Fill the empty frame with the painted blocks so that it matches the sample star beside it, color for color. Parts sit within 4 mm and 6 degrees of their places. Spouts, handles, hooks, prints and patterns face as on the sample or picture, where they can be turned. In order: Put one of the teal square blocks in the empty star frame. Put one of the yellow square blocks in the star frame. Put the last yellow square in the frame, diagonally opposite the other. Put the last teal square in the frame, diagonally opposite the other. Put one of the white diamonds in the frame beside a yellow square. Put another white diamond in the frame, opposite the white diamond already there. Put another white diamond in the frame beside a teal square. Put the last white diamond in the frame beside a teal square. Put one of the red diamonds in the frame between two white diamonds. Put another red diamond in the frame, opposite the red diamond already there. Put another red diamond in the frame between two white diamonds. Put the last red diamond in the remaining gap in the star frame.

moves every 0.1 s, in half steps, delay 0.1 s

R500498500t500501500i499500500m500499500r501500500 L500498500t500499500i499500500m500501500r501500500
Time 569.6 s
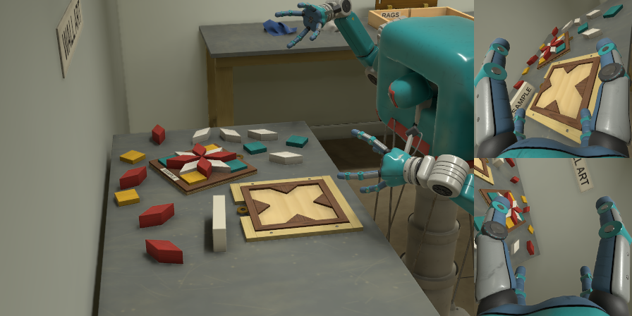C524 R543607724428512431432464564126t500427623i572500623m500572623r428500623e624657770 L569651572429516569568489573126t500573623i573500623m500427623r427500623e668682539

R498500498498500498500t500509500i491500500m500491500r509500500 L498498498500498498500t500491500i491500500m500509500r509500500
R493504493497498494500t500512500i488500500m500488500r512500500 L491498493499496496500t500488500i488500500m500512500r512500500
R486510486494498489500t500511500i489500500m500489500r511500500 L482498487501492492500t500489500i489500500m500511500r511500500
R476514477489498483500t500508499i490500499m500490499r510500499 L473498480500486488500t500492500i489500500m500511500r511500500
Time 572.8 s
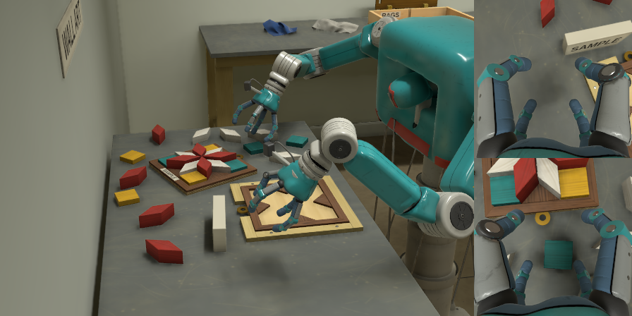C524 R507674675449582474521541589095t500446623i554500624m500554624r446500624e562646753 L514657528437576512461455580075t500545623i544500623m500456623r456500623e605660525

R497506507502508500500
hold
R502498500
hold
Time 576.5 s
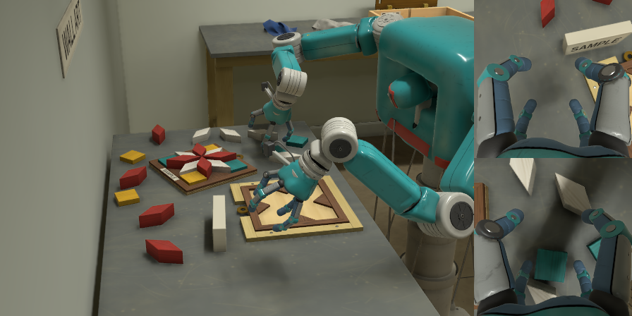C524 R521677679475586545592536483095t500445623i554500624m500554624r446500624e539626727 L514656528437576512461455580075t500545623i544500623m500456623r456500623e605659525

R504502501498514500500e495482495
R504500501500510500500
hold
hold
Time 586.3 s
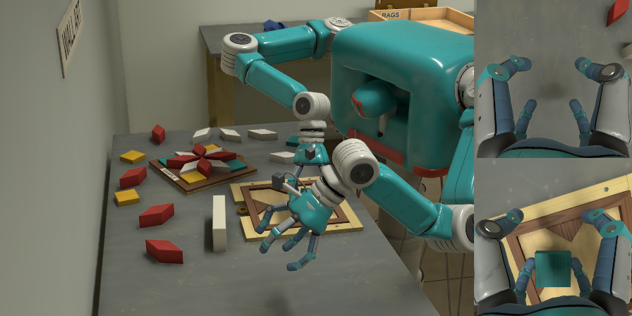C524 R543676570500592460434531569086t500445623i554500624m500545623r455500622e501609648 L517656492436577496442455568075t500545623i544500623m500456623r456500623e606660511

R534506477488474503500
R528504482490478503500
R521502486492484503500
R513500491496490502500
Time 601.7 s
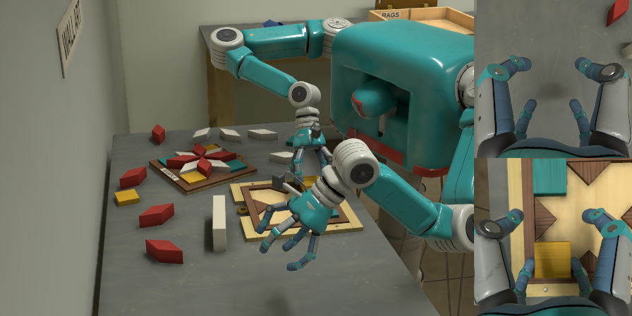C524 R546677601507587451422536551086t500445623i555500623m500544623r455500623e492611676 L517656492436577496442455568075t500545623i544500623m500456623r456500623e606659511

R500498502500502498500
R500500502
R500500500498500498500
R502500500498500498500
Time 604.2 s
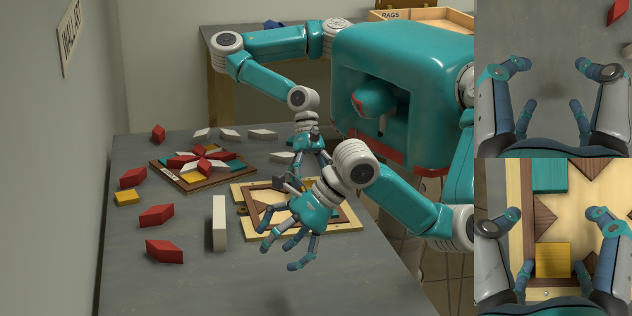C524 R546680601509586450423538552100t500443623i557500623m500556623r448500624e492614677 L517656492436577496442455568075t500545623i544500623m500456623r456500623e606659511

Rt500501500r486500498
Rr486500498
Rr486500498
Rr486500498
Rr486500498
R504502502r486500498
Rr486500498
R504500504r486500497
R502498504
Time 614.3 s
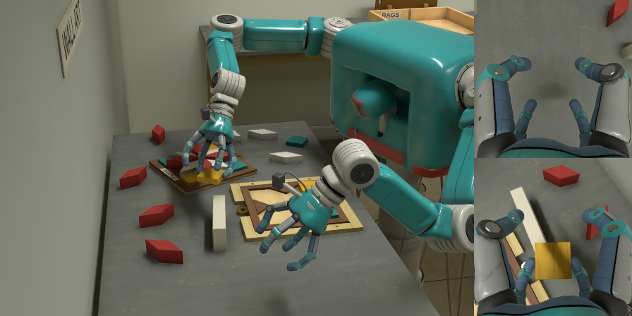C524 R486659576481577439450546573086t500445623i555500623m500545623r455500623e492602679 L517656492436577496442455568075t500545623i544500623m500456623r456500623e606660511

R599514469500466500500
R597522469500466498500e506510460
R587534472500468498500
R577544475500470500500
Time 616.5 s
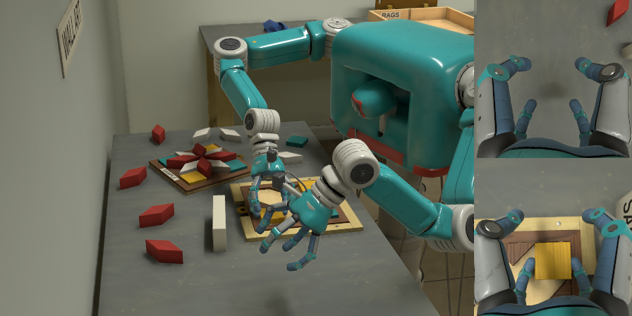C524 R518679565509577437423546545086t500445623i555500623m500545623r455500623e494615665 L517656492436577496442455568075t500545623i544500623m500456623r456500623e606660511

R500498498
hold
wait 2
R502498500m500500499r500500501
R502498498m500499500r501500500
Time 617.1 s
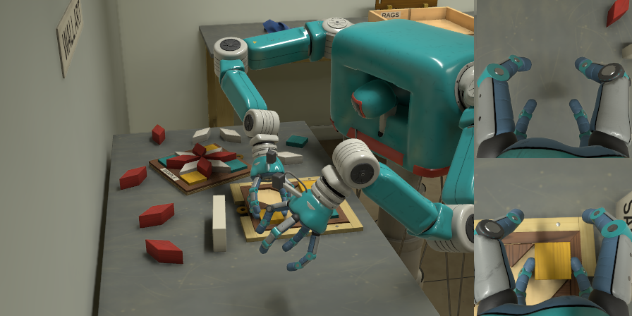C524 R518680564509577437423546545086t500445623i555500623m500545623r455500622e495615665 L517656492436577496442455568075t500545623i544500623m500456623r456500623e606660511

Rt500498500i502500500m500501500r499500500
Rt500497500i503500500m500503501r498500500
R500496500t500495500i505500500m500504500r497500500
Ri505500500m500511500r491500500
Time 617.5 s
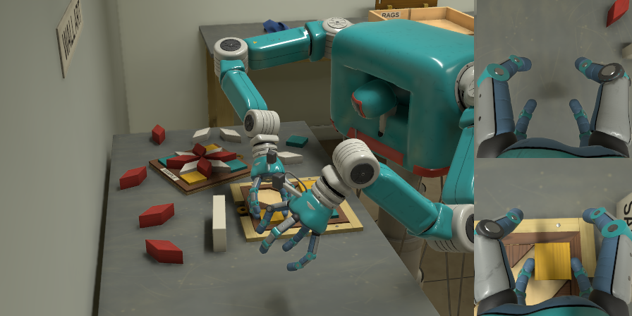C524 R518679564509577437423546545089t500443624i557500623m500546623r452500623e495615664 L517656492436577496442455568075t500545623i544500623m500456623r456500623e606659511

R502494500t500500499i501500500m500514500r491500500
R502492502t500502500i498500500m500514499
R500494502t500502500m500513499r497500500
R500494502m500511498
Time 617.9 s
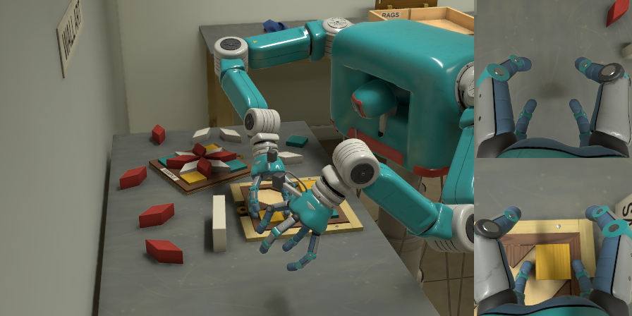C524 R518678564509577437423546545099t500442623i558500623m500555624r444500623e495614664 L517656492436577496442455568075t500545623i544500623m500456623r456500623e606660511

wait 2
Rm500504499
hold
R502496502m500502500
R502488502m500501500
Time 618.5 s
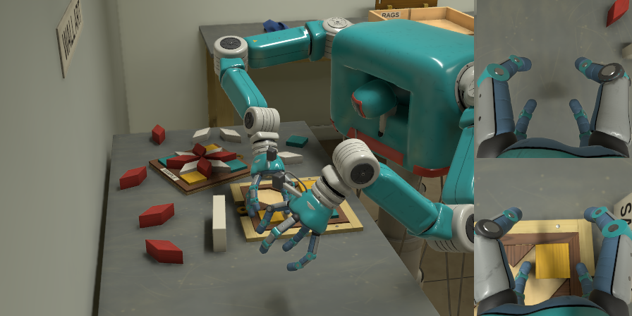C524 R518678564509577437423546545104t500443623i557500623m500560623r443500623e494614664 L517656492436577496442455568075t500545623i544500623m500456623r456500623e606660511

R502476500
R502456500m500497500e498470502
R502440500m500496501e498454502
R502436500m500496501e497460506
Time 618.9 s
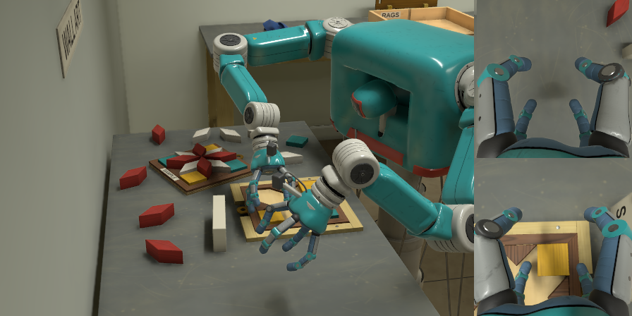C524 R518672564509577437423546545104t500443623i557500623m500560623r443500623e494608665 L517656492436577496442455568075t500545623i544500623m500456623r456500623e606660511

R502442500e500466504
R502456502
R502470500m500499500
R504488502
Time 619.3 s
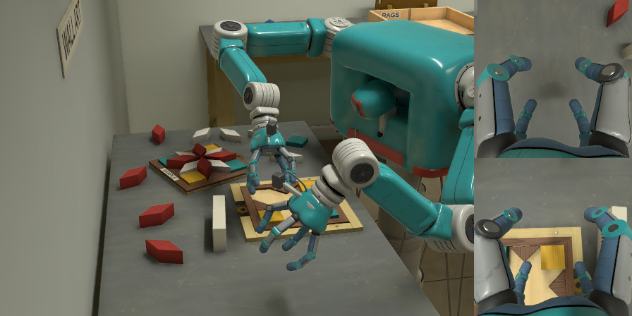C524 R518661564509577437423546545101t500443623i557500623m500557623r443500623e494602666 L517656492436577496442455568075t500545623i544500623m500456623r456500623e606660511

hold
hold
hold
B497500499
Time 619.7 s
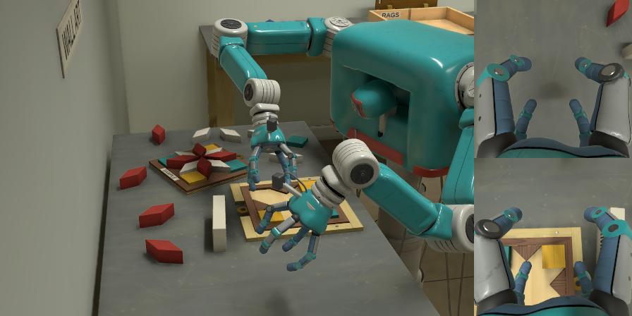C524 R518660564509577437423546545100t500443623i557500623m500557623r443500623e494602666 L517656492436577496442455568075t500545623i544500623m500456623r456500623e606660511

R500498500 B487500496
B473500490
B460501483
B450501478
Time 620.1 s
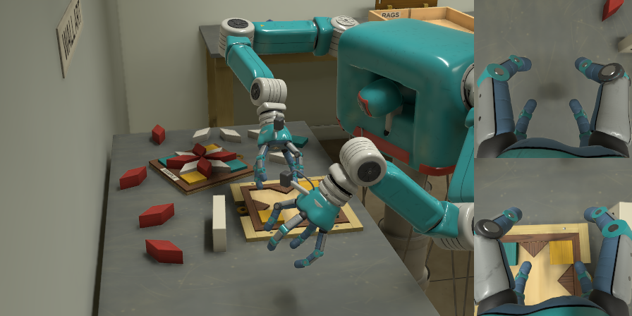C524 R526660571508577437424546546100t500443623i557500623m500557623r443500623e504602673 L524656499436577498443455569075t500545623i544500623m500456623r456500623e613660516

L502496502 B444500477
B440500475
L502496502 B441500472
R502496502 B446500472
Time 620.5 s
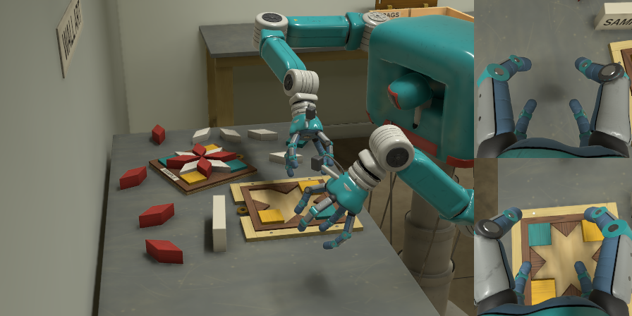C524 R546660586505577436426546550100t500443623i557500623m500557623r443500623e529602689 L540656514436577501447455572075t500545623i544500623m500456623r456500623e630660527

B455499473
B467499476
B481498479
hold
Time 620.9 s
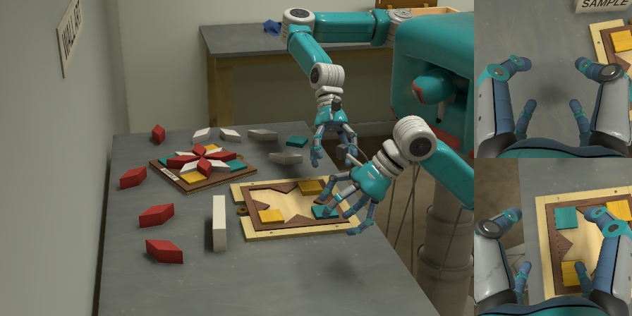C524 R558660595502577436428546552100t500443623i557500623m500557623r443500623e544602698 L549656524436576503450455573075t500545623i544500623m500456623r456500623e639660533

L498500498
L500500498
R506496500
hold
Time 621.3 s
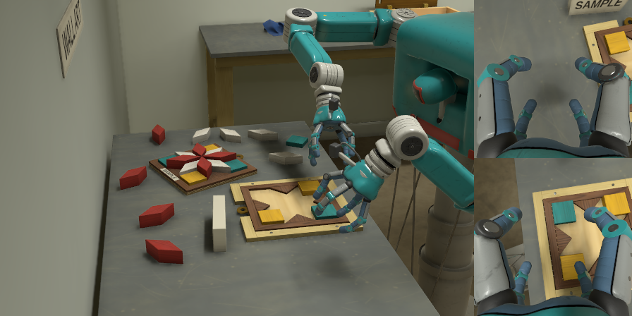C524 R557660596501577436429546554100t500443623i557500623m500557623r443500623e545602700 L547656526436577504451455574075t500545623i544500623m500456623r456500623e637660533

hold
hold
hold
hold
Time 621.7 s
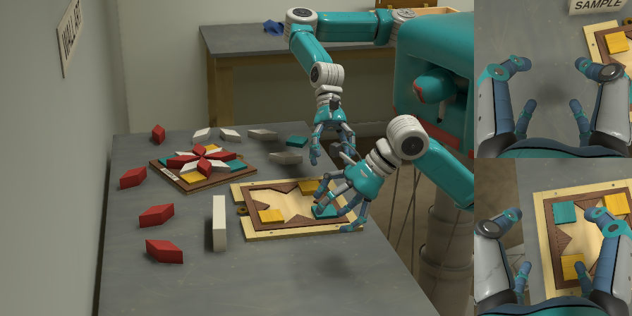C524 R556660596501577436429546554100t500443623i557500623m500557623r443500623e545602700 L546656525436577504451455574075t500545623i544500623m500456623r456500623e637660533

hold
R498498506500504500500t500502500i496500500m500497500r504500500 B500500500
R492500514500510500500t500512500i482500500m500483500r517500500
R487500524502516500500t500504500i493500500m500494500r506500500
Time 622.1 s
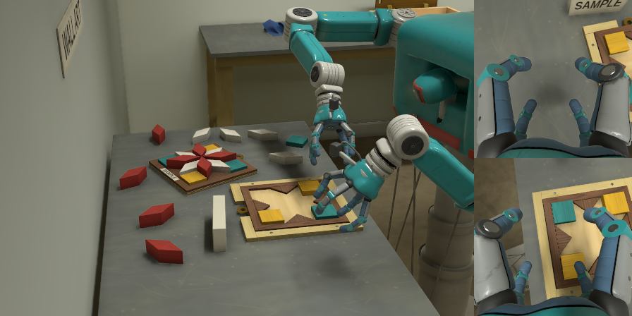C524 R556660598499577436431546556092t500446623i552500623m500552624r448500623e545602701 L546656525436577504451455574075t500545623i544500623m500456623r456500623e637660533

R483500533502522500500t500499500i503500500m500502500r497500500
R479502543502528500500i508500500
R474506549502534500500
R472506553502536500500
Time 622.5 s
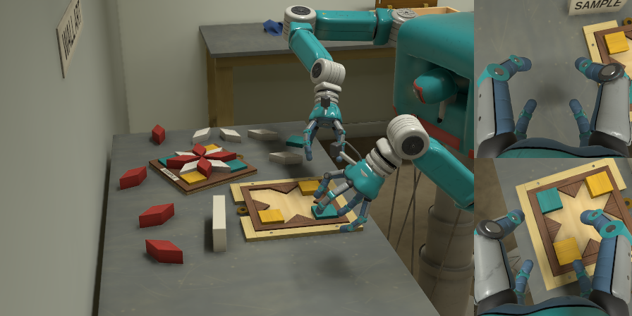C524 R550662606487578439444545570094t500446624i554500623m500553624r446500623e545602708 L546656525436577504451455574075t500545623i544500623m500456623r456500623e637660533

R474504555504536500500
R474504555504536500500
R476504555504538500500e499498532
R478506557502538498500
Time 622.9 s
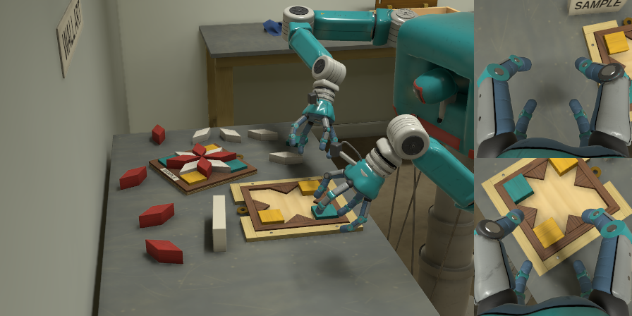C524 R545663617473579446463543582095t500446623i554500623m500554624r446500623e544603714 L547656525436577504451455574075t500545623i544500623m500456623r456500623e637660533

R478506559502536498500
R480504561504536498500
R482504561504536498500
R484506559502536498500
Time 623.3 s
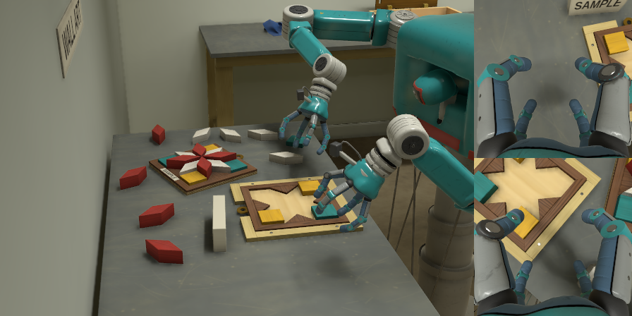C524 R539665632460581458490542590095t500446623i554500623m500554624r446500623e545604723 L547656525436577504451455574075t500545623i544500623m500456623r456500623e637660533

R486506561502536498500
R490504562502536498500e505496526
R492504562502538498500
R492506562502538498500
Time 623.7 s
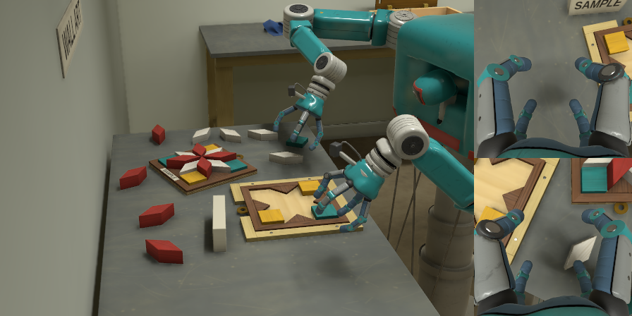C524 R536667645451582472516541590095t500446623i554500623m500554624r446500623e546604729 L547657525436577504451455574075t500545623i544500623m500456623r456500623e637660533

R494506562502536498500
R496506562502536498500
R498506562502536498500
R500506564502536496500
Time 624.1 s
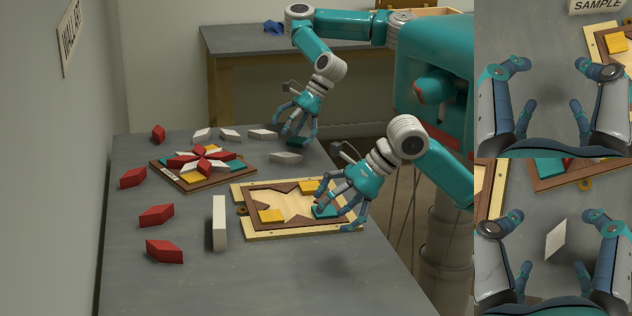C524 R535669659447584487541539582095t500446623i554500623m500554624r446500623e548605735 L547656525436577504451455574075t500545623i544500623m500456623r456500623e637660533

R502506564502536496500
R504508562502536498500e509498526
R504508562500536498500 Le504496502
R506510564500536496500
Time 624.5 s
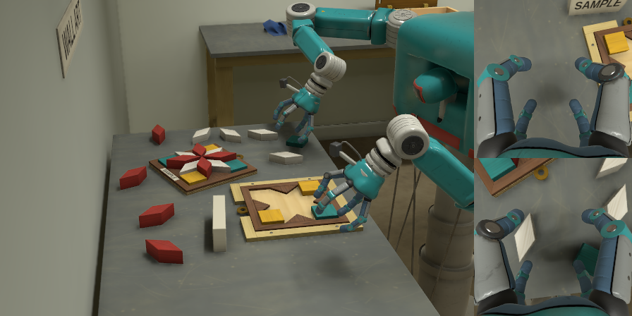C524 R535670673447585502563538568095t500446623i554500623m500554624r446500623e550606741 L546656525436576504451455575075t500545623i544500623m500456623r456500623e637659533

R506514564500536496500
R506510558500536498500
R508512554500532498500e511498522
R508514546500528498500
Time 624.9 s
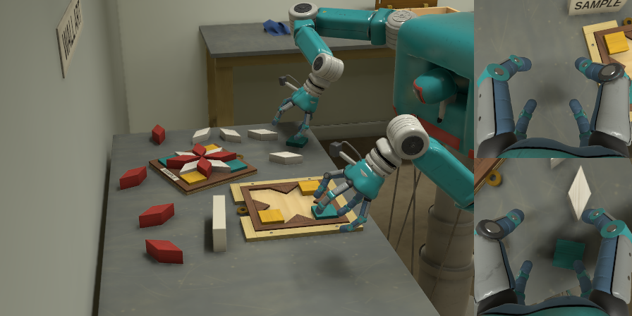C524 R537674687451586515579536549095t500446623i554500623m500554624r446500623e553607748 L547656526436577504451455574075t500545623i544500623m500456623r456500623e637660533

R505514534500522498500
R503512522500516498500
R502510512500510498500
hold
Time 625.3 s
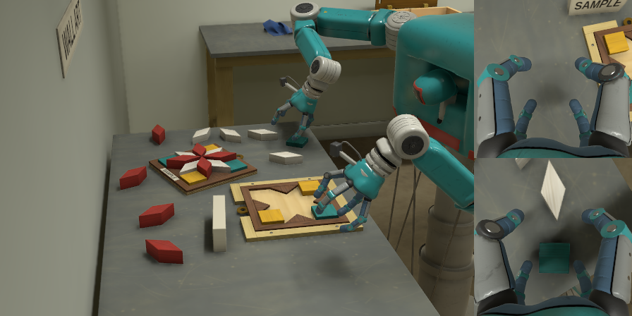C524 R537677692455587521585535539095t500446623i554500623m500554624r446500623e554608750 L547656525436577504451455574075t500545623i544500623m500456623r456500623e637660533

hold
R502498500
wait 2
R504506500
R504514500
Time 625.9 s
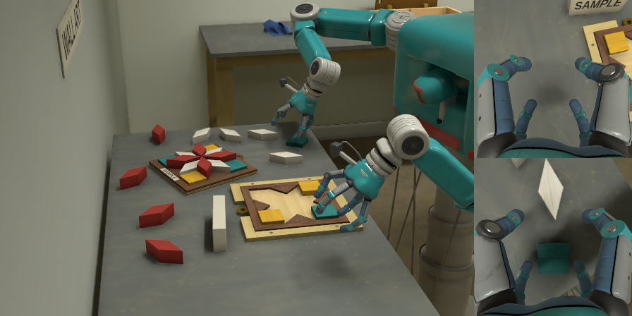C524 R537677692455587521585535539095t500446623i554500623m500554624r446500623e554609749 L547656525436577504451455574075t500545623i544500623m500456623r456500623e637660533

R504520500
R504520500500500502500
R502516500
R502508500
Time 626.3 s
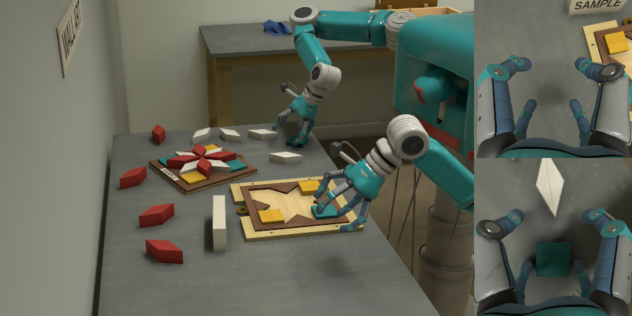C524 R538682692455587521585535539095t500446623i554500623m500554624r446500623e554612749 L547656525436577504451455574075t500545623i544500623m500456623r456500623e637660533

R502502500
hold
hold
Rm500491500r510500500
hold
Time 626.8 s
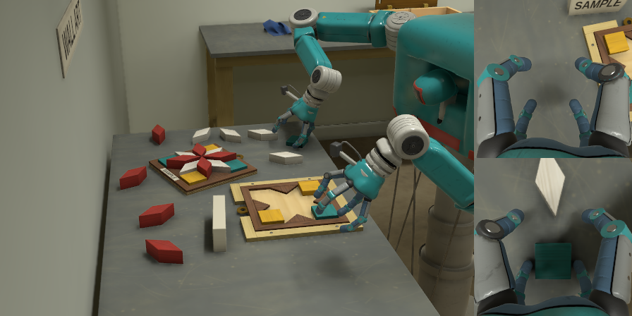C524 R538683692455587521585535539095t500446623i554500623m500554624r446500623e553612748 L547656525436577504451455574075t500545623i544500623m500456623r456500623e637660533

Rr508500500
hold
Rm500497500r502500500
Rm500496499r504500500
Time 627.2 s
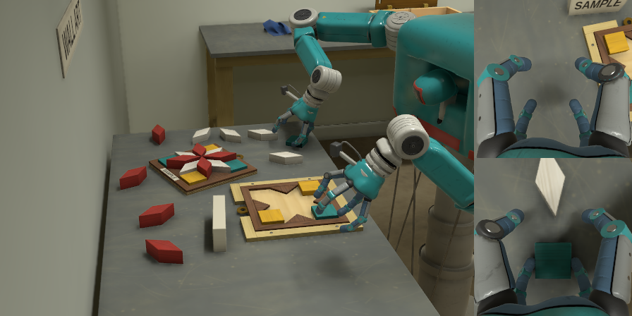C524 R538683692455587521585535539088t500445623i554500623m500546624r454500623e553612748 L547656525436577504451455574075t500545623i544500623m500456623r456500623e637660533

Rm500494499r505500500
Rm500494498r506500499
Rr506500499
Rm500495499r507500499
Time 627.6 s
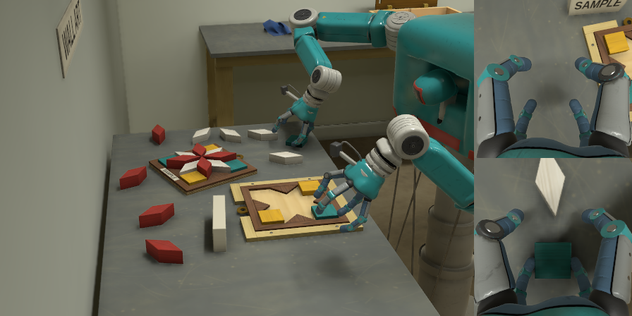C524 R538683692454587521585535539086t500445623i554500623m500544622r455500623e553612748 L547656525436577504451455574075t500545623i544500623m500456623r456500623e637660533

hold
hold
R500486498
R500472494500496500500
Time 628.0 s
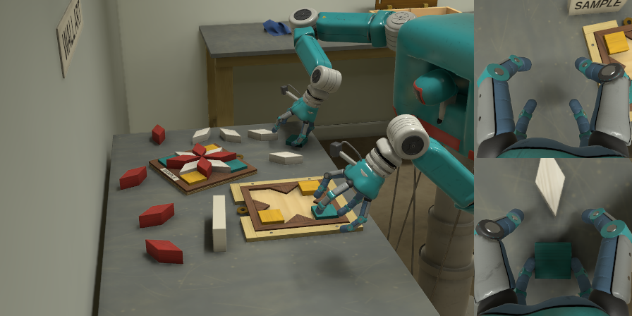C524 R538683692455587521585535539086t500445623i554500623m500545622r455500623e553612748 L547656525436577504451455574075t500545623i544500623m500456623r456500623e637660533

R493462476500492500500
R486458454500490500500
R476462429500486500500
R471468411500482500500
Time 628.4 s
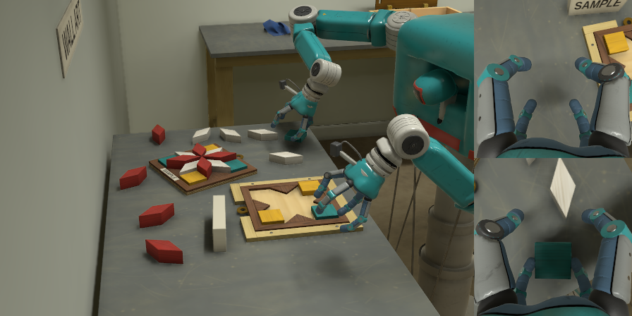C524 R535675685453587518583535544086t500445623i554500623m500545622r455500623e551609742 L547656526436577504451455574075t500545623i544500623m500456623r456500623e637660533

R469478401500482500500e473496419
R467484399500482500500e477498415
R466490397500480500500e481500421
R469496399500480500500
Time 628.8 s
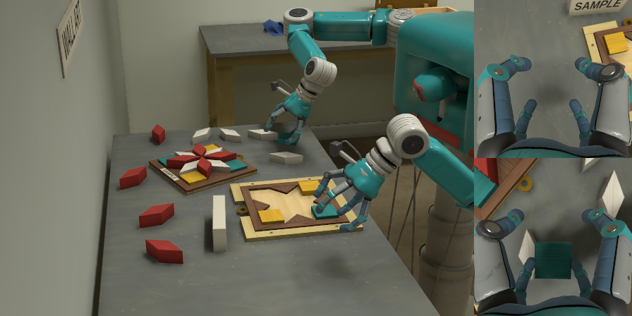C524 R528672663452587512576535555086t500445623i554500623m500545622r455500623e545609724 L547657526436577504451455574075t500545623i544500623m500456623r456500623e637660533

R467494399498482502500
R466494397498482502500
R466496397500480500500
R468498397500480500500
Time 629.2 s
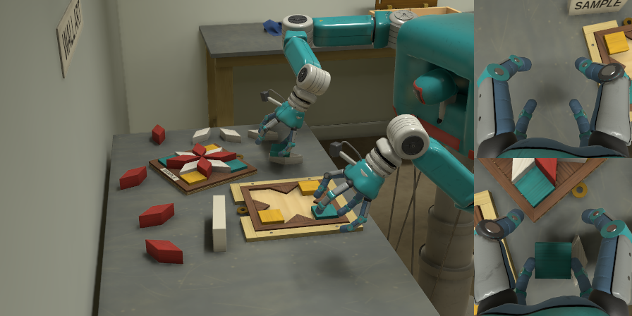C524 R520671640450587505567535565086t500445623i554500623m500545622r455500623e545610706 L547656526436577504451455574075t500545623i544500623m500456623r456500623e637660533

R468500397498482500500
R469502399498482500500
R469504403498482502500
R471508409498482502500
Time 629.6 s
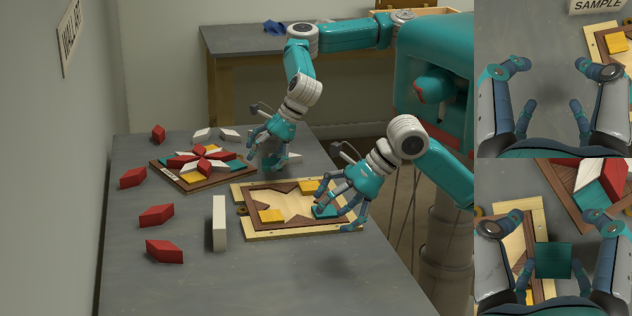C524 R513672618451587498558535574086t500445623i554500623m500545622r455500623e548613687 L547656525436577504451455574075t500545623i544500623m500456623r456500623e637660533

R475512425500486500500
R482516443500490500500
R489516464498492502500
R495516482498494502500
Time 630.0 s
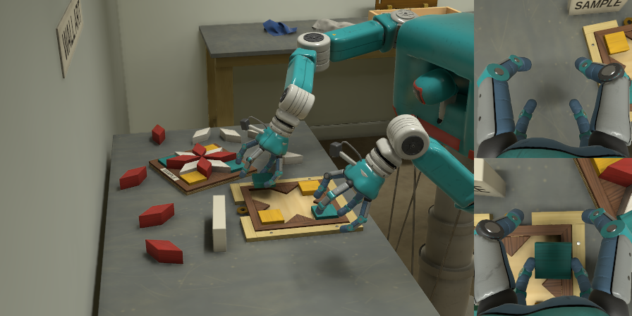C524 R508676602451587493550535579086t500445623i554500623m500545622r455500623e554616674 L547656525436577504451455574075t500545623i544500623m500456623r456500623e637660533

hold
R500502500
hold
hold
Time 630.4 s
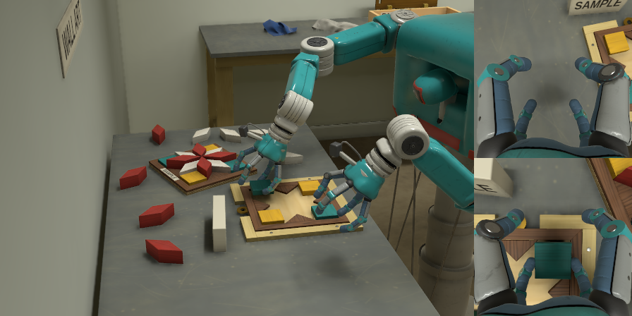C524 R507678601450586492548536580086t500445623i554500623m500545622r455500623e555617673 L547656525436577504451455574075t500545623i544500623m500456623r456500623e637660533

R502498502
hold
R502500502
R502502502500500498500
R502502502
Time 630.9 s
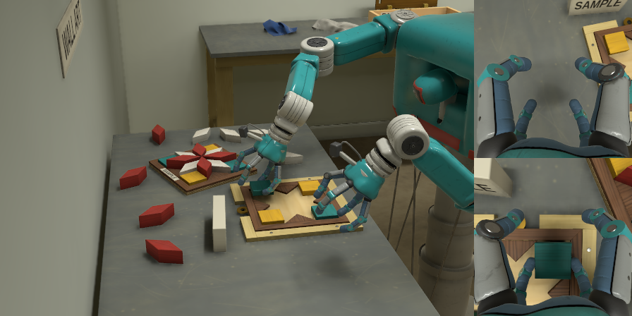C524 R507678601450586492548536580086t500445623i554500623m500545622r455500623e555617674 L547656525436577504451455574075t500545623i544500623m500456623r456500623e637660533

R502504500
R502506500
R500506500
R500502502
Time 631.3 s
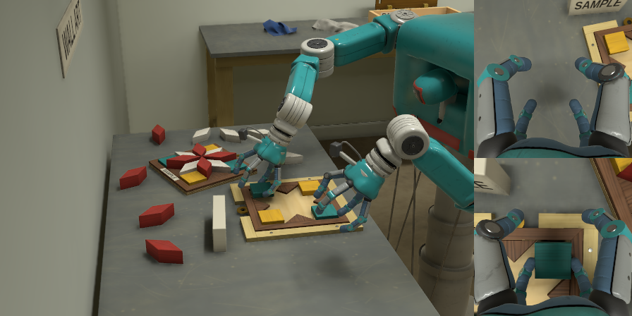C524 R507680601451587492549535580086t500445623i554500623m500545622r455500623e555618673 L547656525436577504451455574075t500545623i544500623m500456623r456500623e637660533

R498498504
hold
R500498502
hold
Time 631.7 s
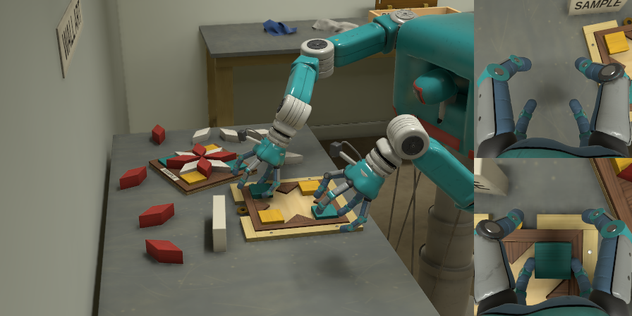C524 R507681602451587492549535580086t500445623i554500623m500545622r455500623e555619674 L547656525436577504451455574075t500545623i544500623m500456623r456500623e637660533

hold
hold
R500496500m500500501r500500501
Rm500500501r501500500
Rt500498500i502500500m500501500r499500500
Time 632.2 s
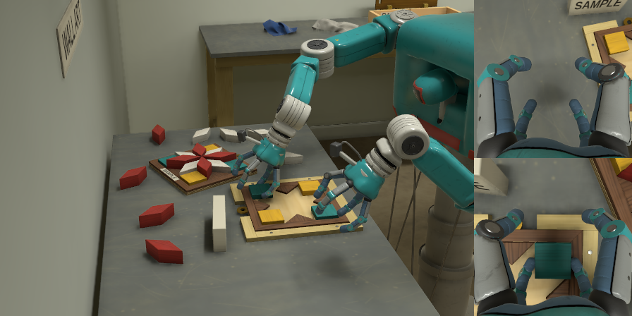C524 R507681601451587492549535580087t500445623i554500623m500545623r454500623e555619673 L547656525436577504451455574075t500545623i544500623m500456623r456500623e637660533

R500498500t500497500i503500500m500502500r498500500
Rt500495500i505500500m500504500r496500500
R502496500i505500500m500511500r490500500
R502494502t500499500i502500500m500513500
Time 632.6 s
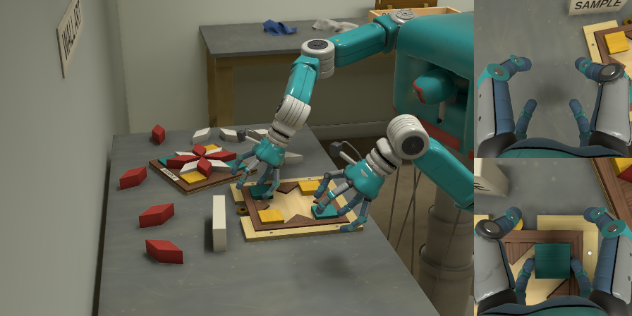C524 R506680601451587492549535580093t500441624i559500623m500547623r450500623e555619673 L547656525436577504451455574075t500545623i544500623m500456623r456500623e637660533

R502494502t500502500i498500500m500514500
R500494502m500513500
R500494502m500511499
R502496502m500509499
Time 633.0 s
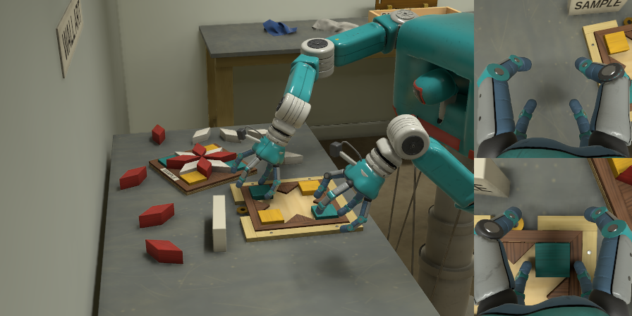C524 R506679601451587492549535580102t500443623i557500623m500558623r444500623e555618673 L547656525436577504451455574075t500545623i544500623m500456623r456500623e637660533

hold
Rm500504499
hold
R500496500t500496500i504500500m500506499r496500500
R500488500
